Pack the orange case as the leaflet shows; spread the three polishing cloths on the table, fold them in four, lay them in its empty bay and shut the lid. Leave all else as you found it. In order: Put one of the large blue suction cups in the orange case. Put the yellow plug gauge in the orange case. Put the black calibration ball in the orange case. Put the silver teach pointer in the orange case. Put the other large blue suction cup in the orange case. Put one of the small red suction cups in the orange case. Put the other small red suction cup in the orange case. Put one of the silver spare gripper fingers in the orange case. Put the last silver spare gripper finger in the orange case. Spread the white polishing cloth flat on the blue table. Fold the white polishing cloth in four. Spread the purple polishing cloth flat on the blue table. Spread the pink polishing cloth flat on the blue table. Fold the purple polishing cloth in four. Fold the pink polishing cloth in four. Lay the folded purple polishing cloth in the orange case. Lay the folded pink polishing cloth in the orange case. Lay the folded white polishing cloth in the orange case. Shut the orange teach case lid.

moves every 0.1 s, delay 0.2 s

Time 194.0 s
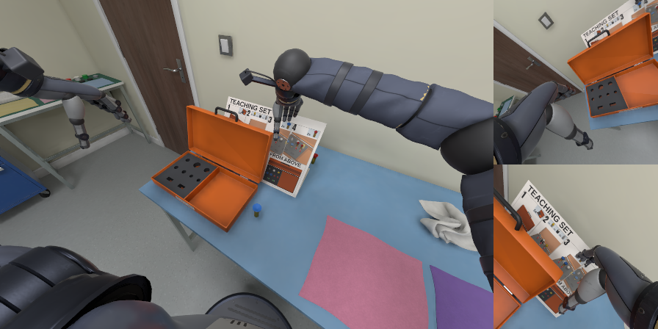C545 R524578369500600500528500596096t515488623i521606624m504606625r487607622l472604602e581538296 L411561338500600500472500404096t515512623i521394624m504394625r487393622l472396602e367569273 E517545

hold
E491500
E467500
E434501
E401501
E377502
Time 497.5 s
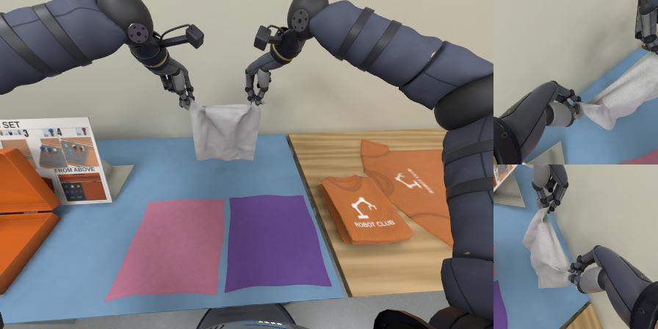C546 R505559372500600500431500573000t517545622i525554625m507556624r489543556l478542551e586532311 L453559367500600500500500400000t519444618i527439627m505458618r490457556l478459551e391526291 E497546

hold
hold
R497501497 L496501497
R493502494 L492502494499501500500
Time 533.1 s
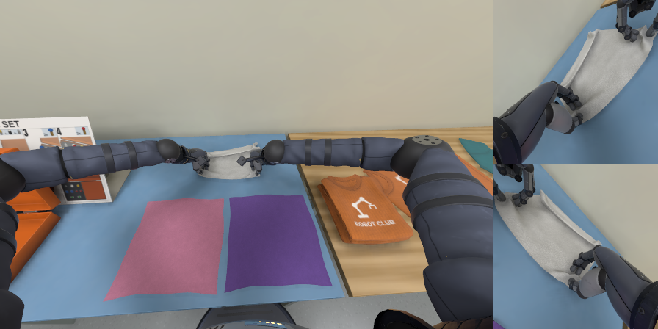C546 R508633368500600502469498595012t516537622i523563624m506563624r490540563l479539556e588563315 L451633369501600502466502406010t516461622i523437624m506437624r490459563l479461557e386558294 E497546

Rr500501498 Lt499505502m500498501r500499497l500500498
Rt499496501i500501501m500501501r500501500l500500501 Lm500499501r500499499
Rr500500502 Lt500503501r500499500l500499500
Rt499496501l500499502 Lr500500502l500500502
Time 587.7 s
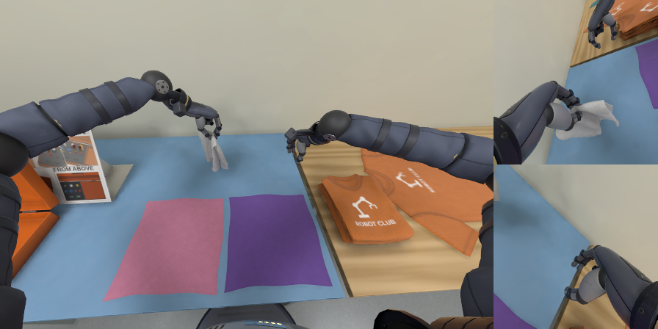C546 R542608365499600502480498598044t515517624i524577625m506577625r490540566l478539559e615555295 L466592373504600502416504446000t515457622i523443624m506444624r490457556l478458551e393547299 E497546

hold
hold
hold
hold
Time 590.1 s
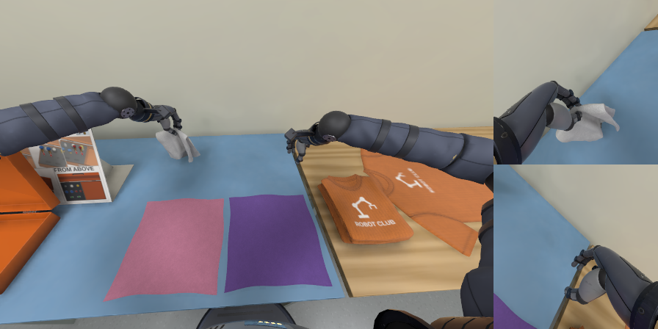C546 R542608365499600502480498598044t515517624i524577625m506577625r490540566l478539559e615556295 L429593381503598518480518404000t515457622i523443624m506444624r490457556l478458551e377544283 E497546

L491500502501494500500
L495500501
L498500500500499500500
hold
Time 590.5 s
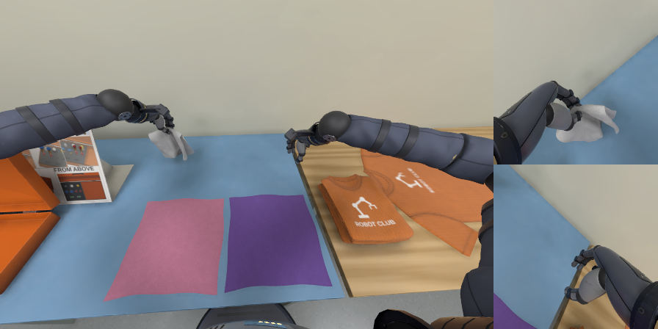C546 R542608365499600502480498598044t515517624i524577625m506577625r490540566l478539559e615556295 L423593383501598521494521402000t515457622i523443624m506444624r490457556l478458551e376544282 E497546

hold
hold
hold
hold
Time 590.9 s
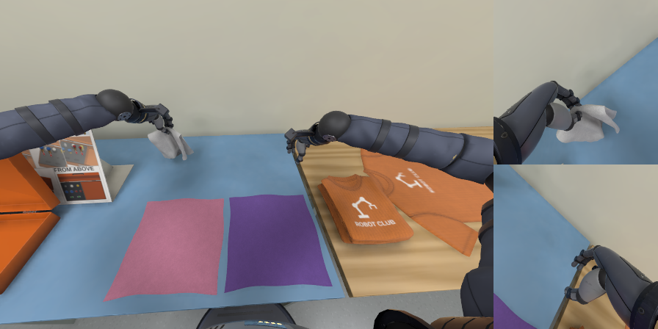C546 R542608365499600502480498598044t515517624i524577625m506577625r490540566l478539559e615556295 L423593383501598521495521402000t515457622i523443624m506444624r490457556l478458551e376544282 E497546

hold
hold
hold
L500505508502500500500
L501511513504500500500
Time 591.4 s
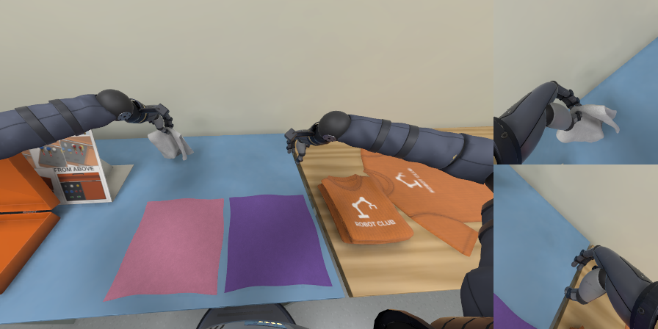C546 R542608365499600502480498598044t515517624i524577625m506577625r490540566l478539559e615556295 L423593383501598521495521402000t515457622i523443624m506444624r490457556l478458551e376544282 E497546

L500520501506500499500
L499526483507500499500
L497528471507500499500e483517478
L498527468508500500500e484517477
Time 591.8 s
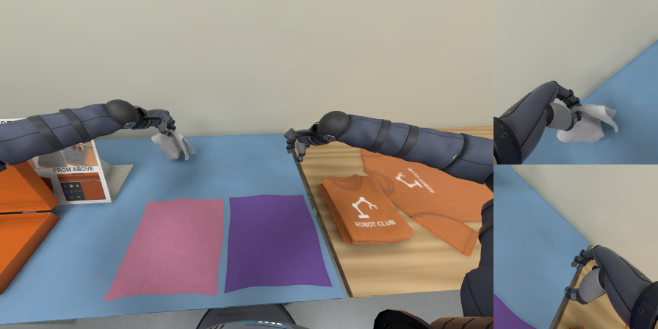C546 R542608365499600502480498598044t515517624i524577625m506577625r490540566l478539559e615556295 L423599384501596527495527404000t515457622i523443624m506444624r490457556l478458551e376547282 E497546

L499528469508500500500
L499529471509500499500
L498529472509500499500
L498529472509500500500
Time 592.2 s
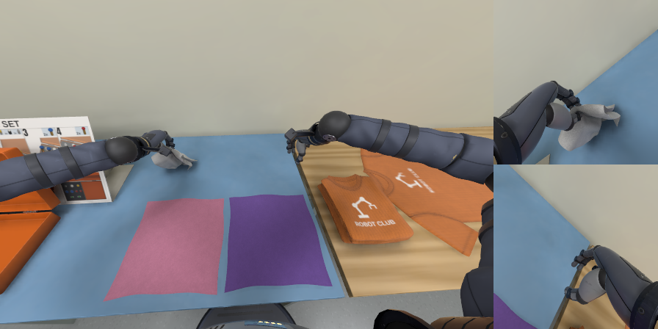C546 R542608365499600502480498598044t515517624i524577625m506577625r490540566l478539559e615556295 L422611372502593538495538408000t515457622i523443624m506444624r490457556l478458551e369555273 E497546

L498527473510500500500
L499525474510500499500
L499522477508500499500
L499517480507501500500
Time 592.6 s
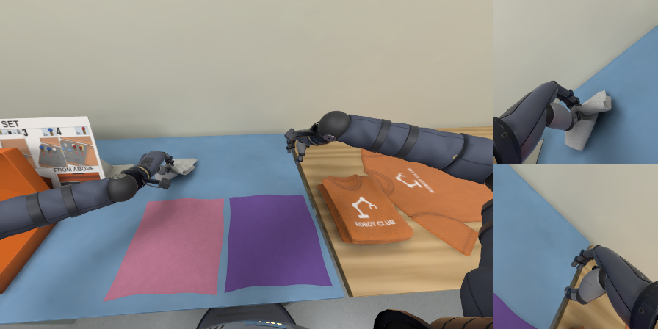C546 R542608365499600502480498598044t515517624i524577625m506577625r490540566l478539559e615556295 L421623360502586551496551414000t515457622i523443624m506444624r490457556l478458551e365565263 E497546

L499512484506501500500
L500507489
L500503495501500500500
hold
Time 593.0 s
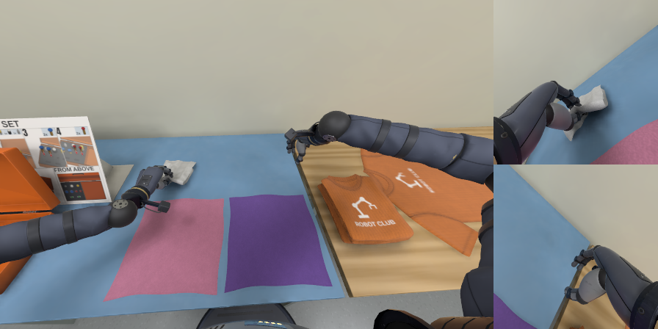C546 R542608365499600502480498598044t515517624i524577625m506577625r490540566l478539559e615556295 L421629353503581559496559419000t515457622i523443624m506444624r490457556l478458551e364570256 E497546

L500500500
hold
hold
L500492504501500500500
L500484511502500500500
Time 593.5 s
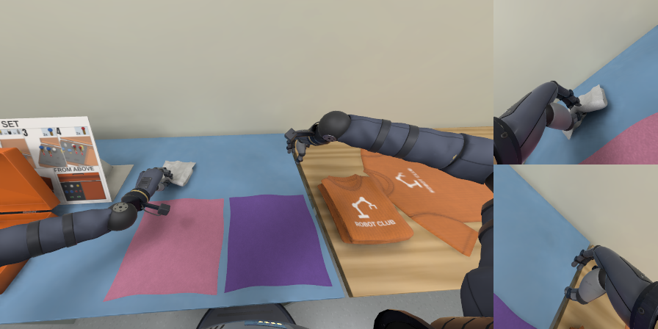C546 R542608365499600502480498598044t515517624i524577625m506577625r490540566l478539559e615556295 L421630352503581559496559419000t515457622i523443624m506444624r490457556l478458551e363571255 E497546

L501473521503500500500e501491509
L502465530504500499500
L503459536506500499500
L502460539507500500500
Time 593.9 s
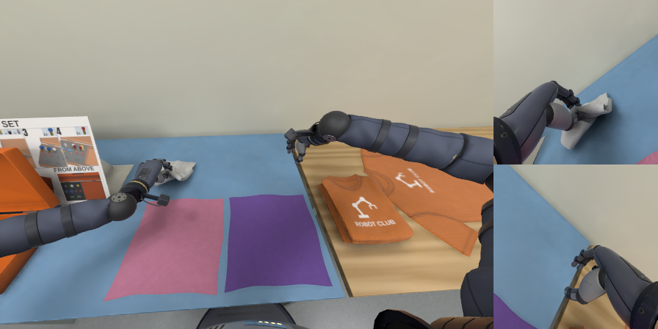C546 R542608365499600502480498598044t515517624i524577625m506577625r490540566l478539559e615556295 L421621358503579561496562421000t515457622i523443624m506444624r490457556l478458551e364569257 E497546

L503462542507500500500
L503464545507500500500e512494528
L503469546508500499500e514496529
L502476544508500499500e514500526
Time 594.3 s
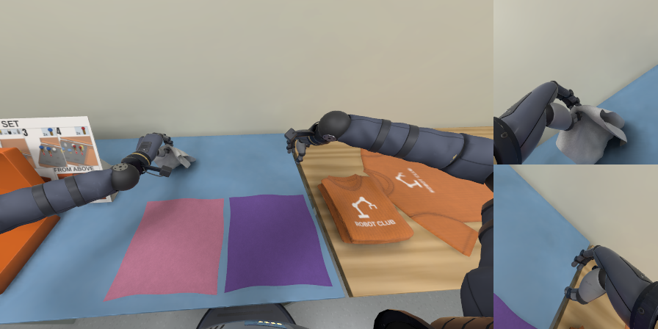C546 R542608365499600502480498598044t515517624i524577625m506577625r490540566l478539559e615556295 L422604376504573569496569428000t515457622i523443624m506444624r490457556l478458551e366567266 E497546

L502483538506500500500
L502489530505499500500
L501493520
L500497512
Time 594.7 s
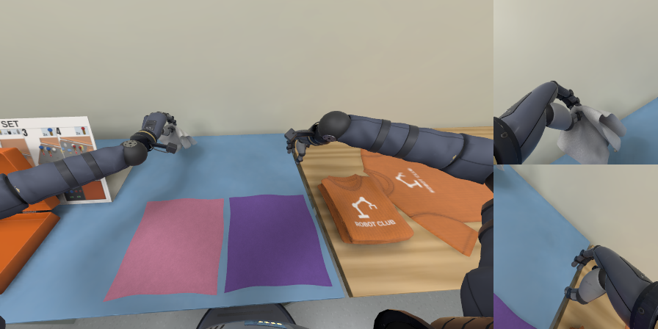C546 R542608365499600502480498598044t515517624i524577625m506577625r490540566l478539559e615556295 L423594394504566575496575434000t515457622i523443624m506444624r490457556l478458551e372566277 E497546

L500498505501500500500
L501500501
hold
hold
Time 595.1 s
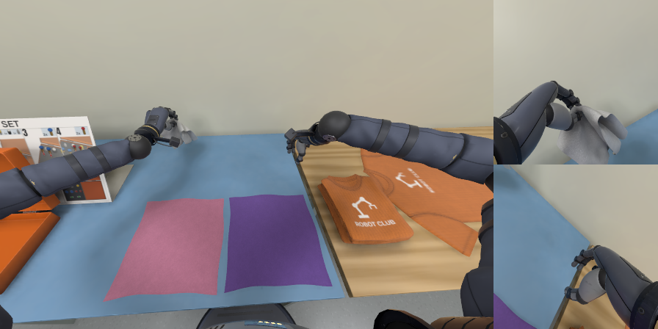C546 R542608365499600502480498598044t515517624i524577625m506577625r490540566l478539559e615556295 L424593399504564576497577436000t515457622i523443624m506444624r490457556l478458551e375567281 E497546

hold
hold
hold
hold
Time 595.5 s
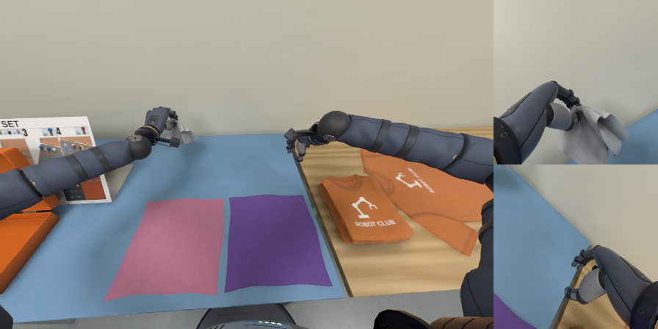C546 R542608365499600502480498598044t515517624i524577625m506577625r490540566l478539559e615556295 L424593399504564577497577436000t515457622i523443624m506444624r490457556l478458551e375567281 E497546

hold
hold
hold
hold
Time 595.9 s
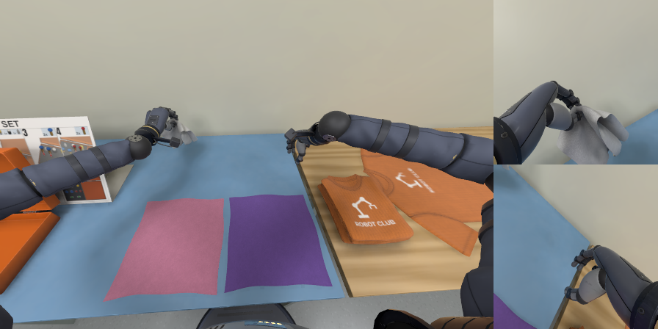C546 R542608365499600502480498598044t515517624i524577625m506577625r490540566l478539559e615556295 L424593399504564577497577436000t515457622i523443624m506444624r490457556l478458551e375567281 E497546

L498499497498501501500
L496499493497503501500
L495498488494504502500
L493499484491506504500
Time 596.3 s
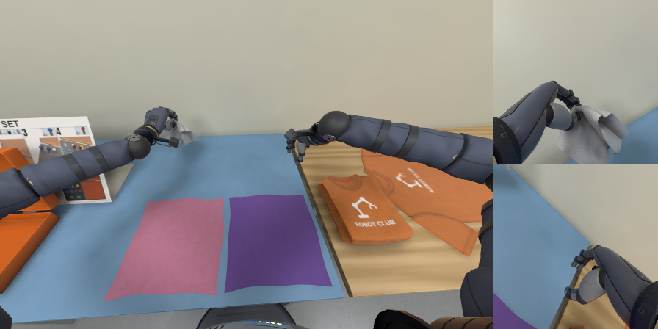C546 R542608365499600502480498598044t515517624i524577625m506577625r490540566l478539559e615556295 L423593398504566575496576435000t515457622i523443624m506444624r490457556l478458551e375567281 E497546

L491498481489508505500
L489499478487508505500
L489499476487509505500e493461485
L490499476487509505500e496458486
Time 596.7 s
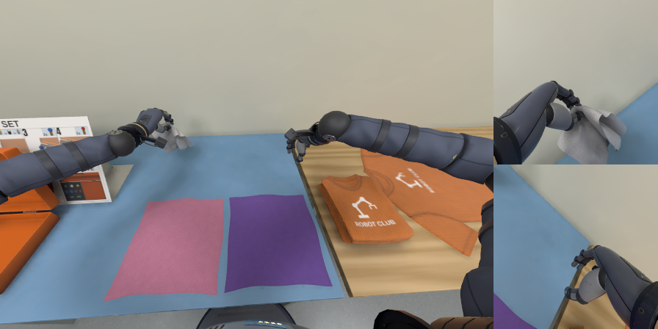C546 R542608365499600502480498598044t515517624i524577625m506577625r490540566l478539559e615556295 L420593390507575565485566426000t515457622i523443624m506444624r490457556l478458551e371559275 E497546

L490499476486509505500e501455489
L490499477486509505500e506450491
L490499482489507504500e508458494
L492498487492504503500e507473496
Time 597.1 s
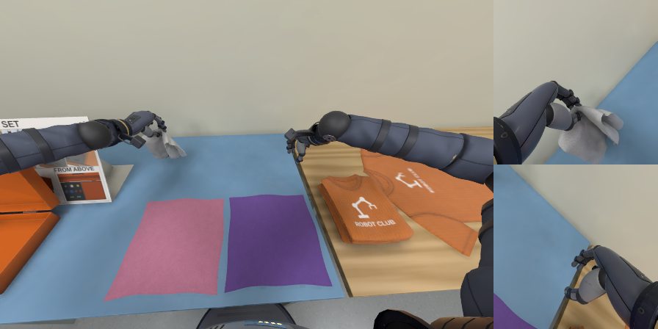C546 R542608365499600502480498598044t515517624i524577625m506577625r490540566l478539559e615556295 L416594380509587549470549418000t515457622i523443624m506444624r490457556l478458551e369543269 E497546

L494500490493503503500e503486496
L496500490493504503500e500493495
L495500486492506504500e494505491
L493500480489508504500e489517487
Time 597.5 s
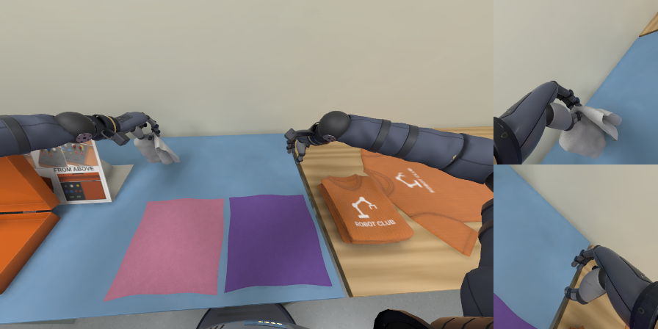C546 R542608365499600502480498598044t515517624i524577625m506577625r490540566l478539559e615556295 L412593374507592538463538415000t515457622i523443624m506444624r490457556l478458551e371531266 E497546

L491499476487509505500e489519487
L490499476486509505500e492515491
L490499477486509505500e495511495
L491500476486510505500e496510496
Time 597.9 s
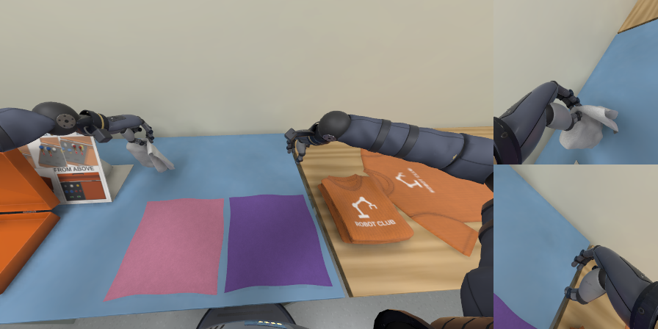C546 R542608365499600502480498598044t515517624i524577625m506577625r490540566l478539559e615556295 L409593365504597522452521415000t515457622i523443624m506444624r490457556l478458551e367535262 E497546

L491500478487509505500e498507499
L492500481489507504500e499505500
L493500486491505503500e500503502
L495500489494504503500
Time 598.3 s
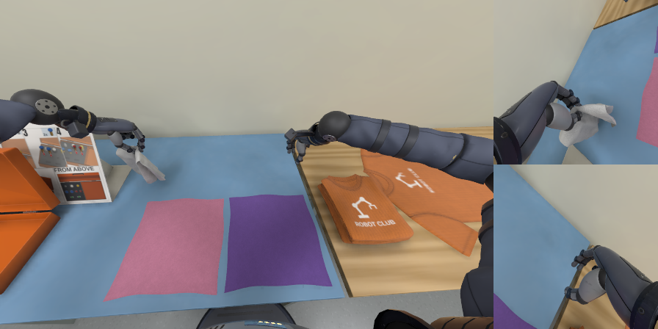C546 R542608365499600502480498598044t515517624i524577625m506577625r490540566l478539559e615556295 L405594354499600503440502420000t515457622i523443624m506444624r490457556l478458551e365540260 E497546

L498500493496503502500
hold
L500499500
hold
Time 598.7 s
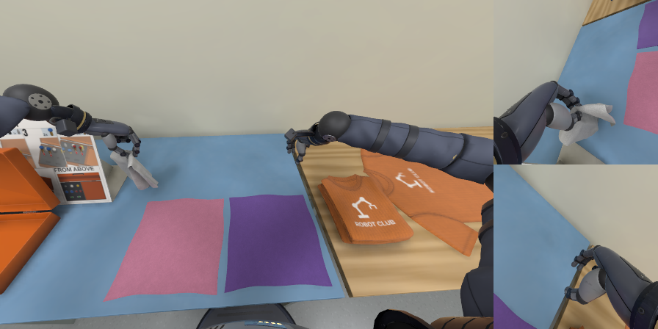C546 R542608365499600502480498598044t515517624i524577625m506577625r490540566l478539559e615556295 L403594350496600495436493424000t515457622i523443624m506444624r490457556l478458551e365541260 E497546

hold
hold
L500500500
hold
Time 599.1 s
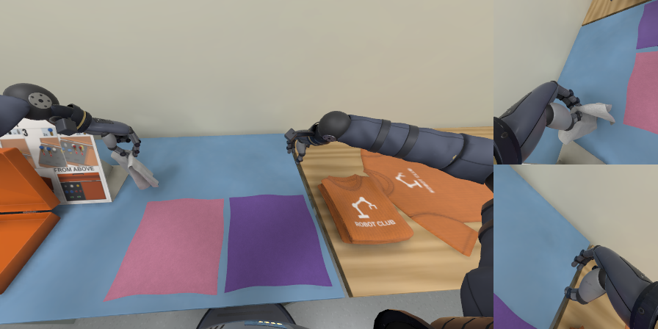C546 R542608365499600502480498598044t515517624i524577625m506577625r490540566l478539559e615556295 L403594350496600495436493424000t515457622i523443624m506444624r490457556l478458551e365541260 E497546

hold
hold
hold
hold
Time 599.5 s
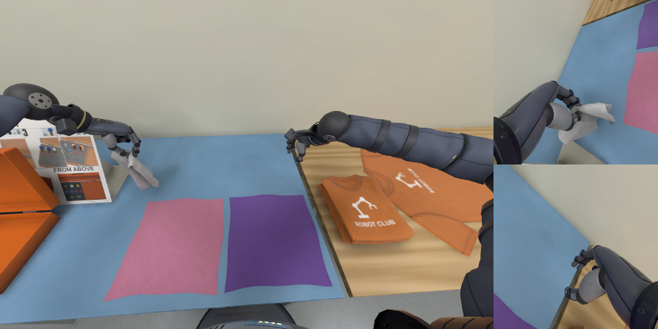C546 R542608365499600502480498598044t515517624i524577625m506577625r490540566l478539559e615556295 L403594350496600495436493424000t515457622i523443624m506444624r490457556l478458551e365541260 E497546

hold
L506509508499500501500
L513517516
L519520523498500502500
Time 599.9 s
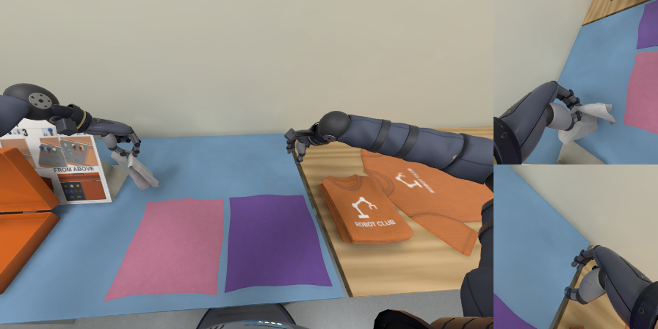C546 R542608365499600502480498598044t515517624i524577625m506577625r490540566l478539559e615556295 L403594350496600495436493424000t515457622i523443624m506444624r490457556l478458551e365541260 E497546

L521517526498499502500
L522513528498500502500
L522511527
L522511527499500501500e523498532
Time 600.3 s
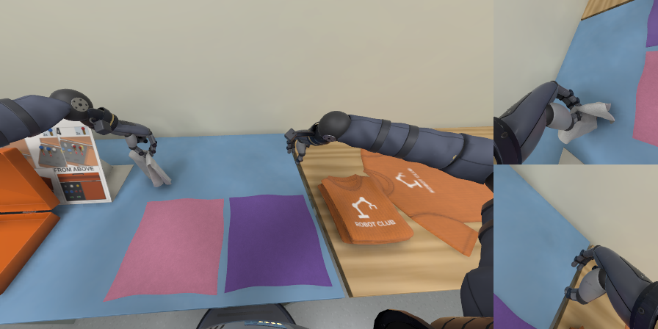C546 R542608365499600502480498598044t515517624i524577625m506577625r490540566l478539559e615556295 L411602360493599491436489424000t515457622i523443624m506444624r490457556l478458551e371539271 E497546

L521512526499499501500
L520515525
L520518525500500501500
L519521524
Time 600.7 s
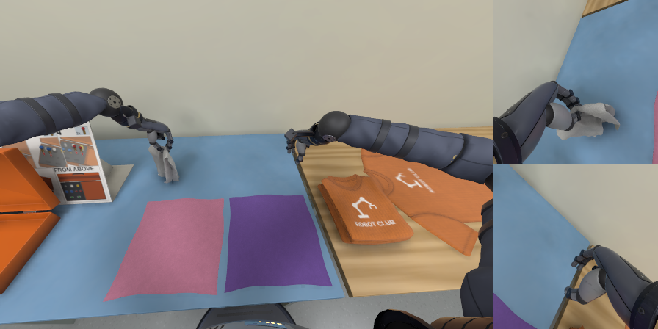C546 R542608365499600502480498598044t515517624i524577625m506577625r490540566l478539559e615556295 L420607371492599489437486424000t515457622i523443624m506444624r490457556l478458551e380539285 E497546

L518523523
L517524521
L516525520e523517520
L515524519e523516517
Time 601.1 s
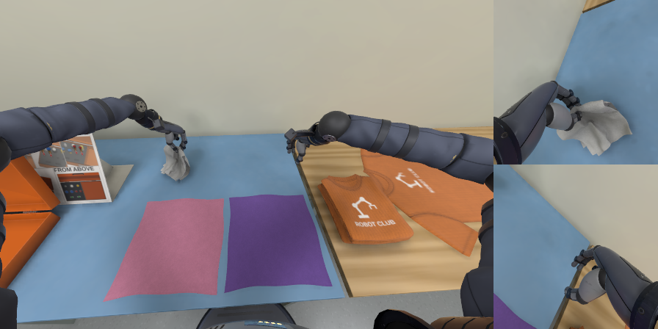C546 R542608365499600502480498598044t515517624i524577625m506577625r490540566l478539559e615556295 L428616381491599488437485424000t515457622i523443624m506444624r490457556l478458551e390545296 E497546

L513523516e521516514
L510518513e517516511
L507513510e514511508
L504506506501500500500
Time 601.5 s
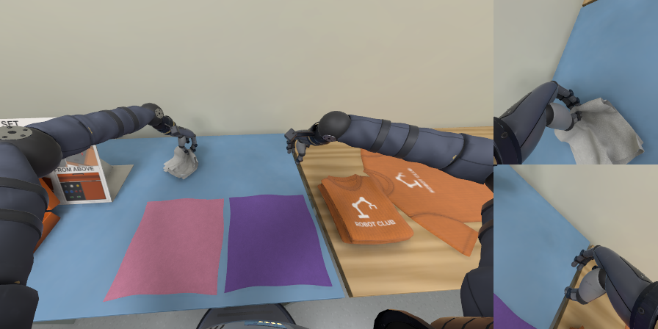C546 R542608365499600502480498598044t515517624i524577625m506577625r490540566l478539559e615555295 L434626389491599488437485424000t515457622i523443624m506444624r490457556l478458551e400552304 E497546

hold
L500500500
hold
hold
hold
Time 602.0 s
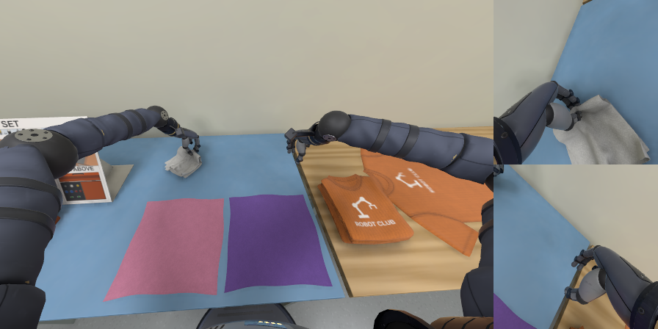C546 R542608365499600502480498598044t515517624i524577625m506577625r490540566l478539559e615556295 L435629391491599489437486424000t515457622i523443624m506444624r490457556l478458551e404555307 E497546

L501501501
L503503502
L504504504t501497499i500501500m500501499r500501502l500501501
L505502506t500505501i500498501m500497501r500501504l500501502
L505501506501500499500t500518502i501488501m501487501r500503507l501502507
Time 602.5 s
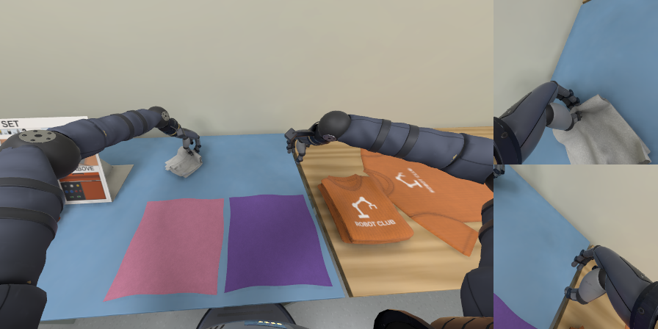C546 R542608365499600502480498598044t515517624i524577625m506577625r490540566l478539559e615556295 L436630392491599489437486424000t515457622i523443624m506444624r490457556l478458551e404556307 E497546

L505500506502500498500t499512502i501495501m501493501r500502508
L506498508502500498500t500515501i500489500m500489500r500501505
L507496510503500498500i500494500m500494500r500500502l500501502
L508494510504500497500t500506500r500500501l500500501
